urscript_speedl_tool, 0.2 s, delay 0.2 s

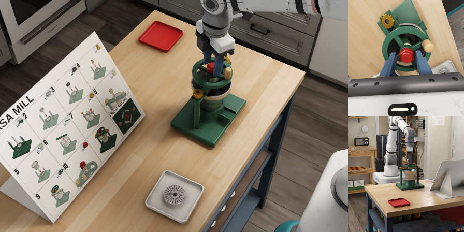R 99 904 930, -1 100 0, 50 1 -87, 40. Base. Camera 1116, 0 77 64, 100 0 0

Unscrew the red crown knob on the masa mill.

speedl(in_tool([-0.001, 0.000, -0.002, 0.01, -0.01, 2.10]), a=5)
rq_move(163)
set_base([0.000, 0.000, 0.00])
